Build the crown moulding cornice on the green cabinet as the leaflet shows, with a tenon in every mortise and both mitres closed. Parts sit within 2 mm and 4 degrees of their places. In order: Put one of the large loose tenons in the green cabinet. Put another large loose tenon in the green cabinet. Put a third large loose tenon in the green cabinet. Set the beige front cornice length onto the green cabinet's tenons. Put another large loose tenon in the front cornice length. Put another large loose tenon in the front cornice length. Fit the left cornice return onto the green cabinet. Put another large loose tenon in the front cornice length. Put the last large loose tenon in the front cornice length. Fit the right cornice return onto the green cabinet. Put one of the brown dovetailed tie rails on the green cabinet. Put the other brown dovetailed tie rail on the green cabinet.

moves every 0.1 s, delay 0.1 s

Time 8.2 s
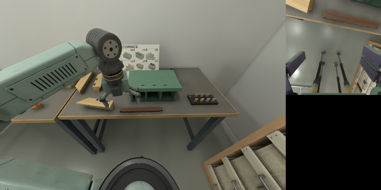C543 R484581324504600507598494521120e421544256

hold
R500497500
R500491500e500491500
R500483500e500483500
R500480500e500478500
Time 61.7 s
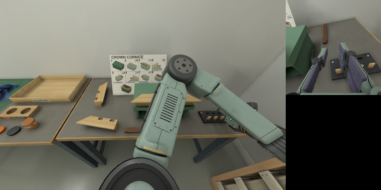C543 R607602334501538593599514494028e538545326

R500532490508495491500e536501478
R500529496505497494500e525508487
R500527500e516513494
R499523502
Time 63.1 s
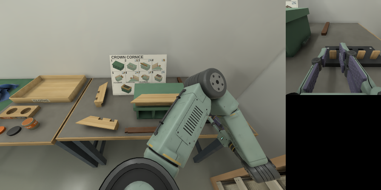C543 R608623332497524597600500503028e556551318

R499504512499500500500
hold
R500501503
hold
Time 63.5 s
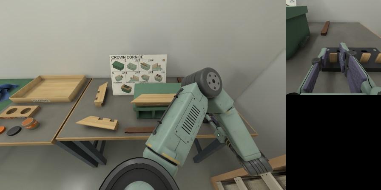C543 R607624335497525597600500503028e555551319

R500500500500500500472
hold
R500500500
hold
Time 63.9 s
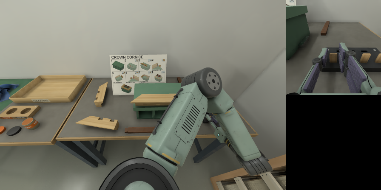C543 R607624335497525597600500503023e555551319

hold
hold
hold
hold
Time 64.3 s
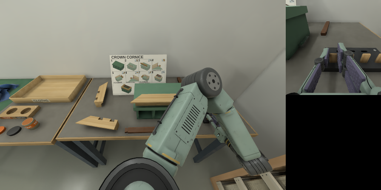C543 R607624335497524597600500503019e555551319

hold
hold
R500489500
R499478501
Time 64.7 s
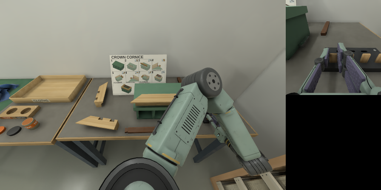C543 R607624335497524597600500503019e555551319

R496471503498500498500
R493471505496500497500
R490468508495499497500
R489464509494499497500e465475506
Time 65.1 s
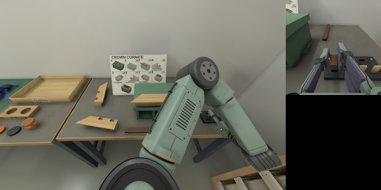C543 R605612337498528596600497503019e548543320

R486458511493499496500e453486515
R484451513492499495500e445492518
R481448515491499494500e442498517
R479450516491498494500e445495510
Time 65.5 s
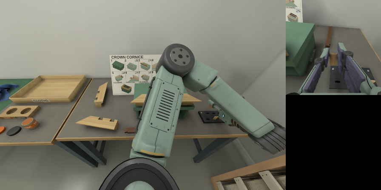C543 R599594341499539592600492504019e530536325

R473454518489497493500
R467459519487497492500
R460468520486497492500
R455477521485496492500
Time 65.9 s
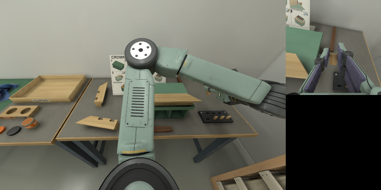C543 R588576348501554584598482510019e505533327

R450487521484495492500
R447494521483495491500
R447501520484495492500
R446505520483494493500e445523488
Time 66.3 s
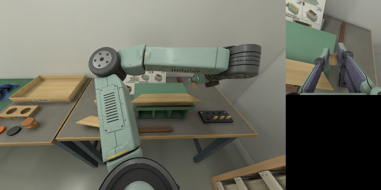C543 R567571357505572569594474521019e479539326

R447509519484494494500
R447512518484494494500
R447515517484494494500
R448515516484494494500
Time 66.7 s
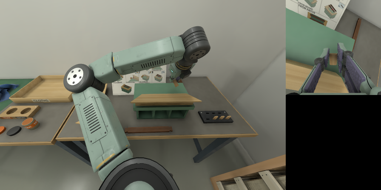C543 R545575364508585551589471534019e458549321

R447516515484494495500e467513478
R446516513483493495500e471508477
R446515510482493496500e476508480
R446515507481492496500e479502479
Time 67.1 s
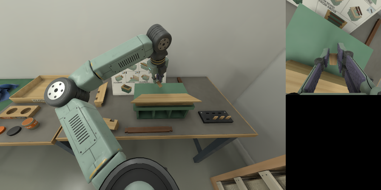C543 R523581370511594531583474549019e444557312

R447515501480492496500e482497479
R448514493480491497500e483490476
R455514481480491497500e485487476
R462513471480492498500e486491478
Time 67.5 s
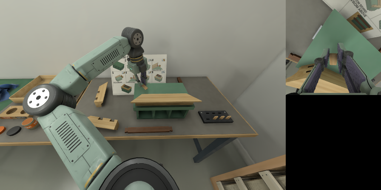C543 R501587369515599505576485564019e436557304

R474513470483494499500e489494481
R484514476487495500500e493493485
R493517483492497500500e495496490
R499517490
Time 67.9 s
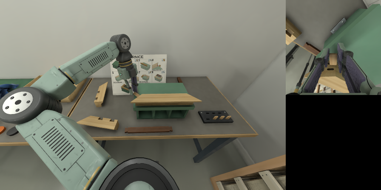C543 R491593358517597485569499572019e431553295

R501512496499500500500
hold
R500500500
hold
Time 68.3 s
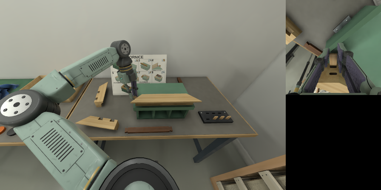C543 R492597356517597483569500572019e430554294

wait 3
R501500499
R503500498
R504500497
R504500496
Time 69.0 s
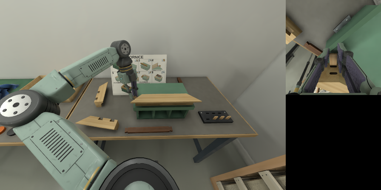C543 R492597356517597483569500572019e430554294

R504500496
R503500497
R503500498
R502500498
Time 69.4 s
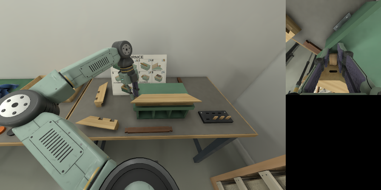C543 R494597354517597483569500572019e430554293

R503500498
R503500497
R504500496
R504500496
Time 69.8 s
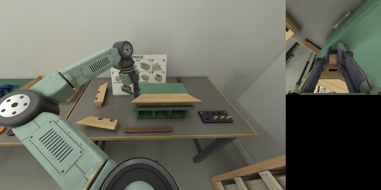C543 R495597353517597483569500572019e430554293

R504500496
R504500496
R504500496
R504500496
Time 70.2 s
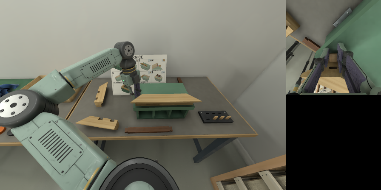C543 R496597352517597483569500572019e430554293

R503500497
R502500498
hold
hold
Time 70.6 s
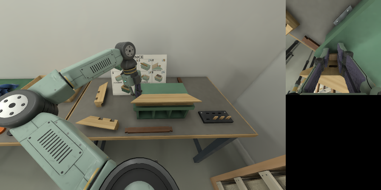C543 R497597351517597484569500573019e430553292

R501500500
R500499500499500499510
R500499500499500499509
R500500500500500500500
hold
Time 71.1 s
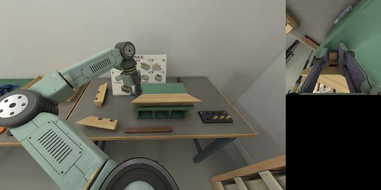C543 R497597351518597483569500572027e429553293

hold
hold
R496491504
R494480509502500500500
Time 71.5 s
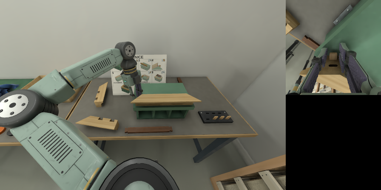C543 R498597351518597483569500572028e430553293

R499469513507503500500
R507465515513506501500
R517466514517507502500
R526469511519507503500
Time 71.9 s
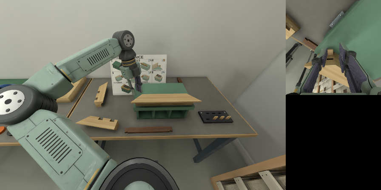C543 R497586355517598492572494569028e431548293

R539477505520508503500
R549485500520508503500e512494513
R555491497519508504500e515501522
R556495495518507504500e520504529
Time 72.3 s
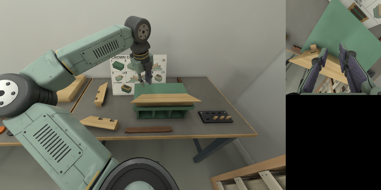C543 R512576358512598517579480557028e436542295

R555498493516506504500e524499529
R557500491516506504500e530499533
R555501492515506504500e536496532
R556502491514506505500e542497534
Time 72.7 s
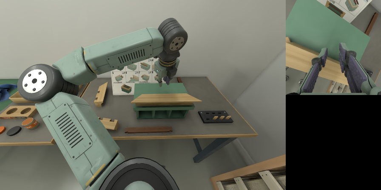C543 R535575356509592539586473544028e446542307

R555502491514506505500e547495532
R555503490514505505500e552497531
R554504490514505505500e557495527
R554506489514505506500e559489519
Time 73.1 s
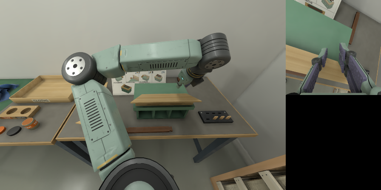C543 R558575352506582557591472531028e465540321

R554507488514505506500e564491516
R555508487515505506500e568497514
R554511487515505507500e570496508
R552514486515504507500e570493499
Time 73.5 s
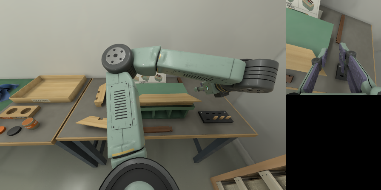C543 R581578347503570572595476519028e492537328

R549518485516504508500e570495494
R547523483516504508500
R541530482516504509500
R535537480515503509500
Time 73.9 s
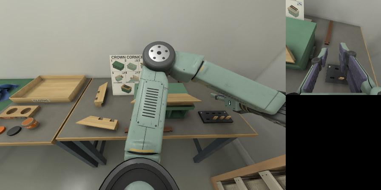C543 R602585341501552585598483509028e521535327

R527544480514502509500e561519484
R520546481513502508500e554522483
R514541485510502506500e542525487
R511536489507501504500e533522489
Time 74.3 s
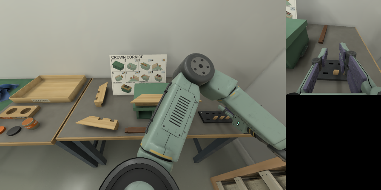C543 R614602333498533594600495504028e547543320

R507532494505501503500e525518490
R505530497504501502500e519516492
R502527500
R501523502500500501500
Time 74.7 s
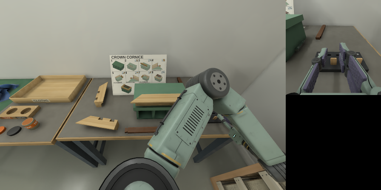C543 R617616330498524597600499502028e559551316

R500514502
R500505501
hold
R500500500
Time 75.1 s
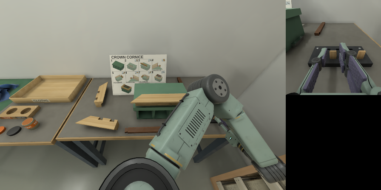C543 R618622331498524597600500502028e561555316

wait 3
R500502506
R499504511
R499505513
R500505511
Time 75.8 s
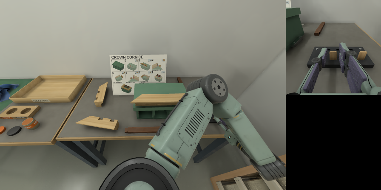C543 R617623333497524597600500503028e560556317

R500503507
hold
hold
R500500500500500499472
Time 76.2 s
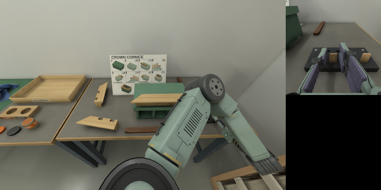C543 R617624336498524597600500502028e559556318

hold
hold
hold
hold
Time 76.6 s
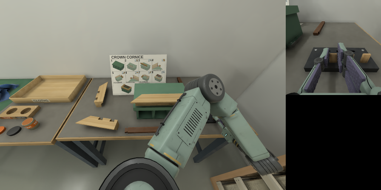C543 R617624336498524597600499503020e559556318

hold
hold
hold
hold
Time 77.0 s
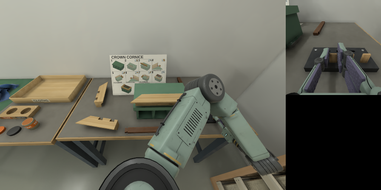C543 R617624336498524597600499503019e559556318

hold
R500489500
R498478500499500500500
R494472502498500499500
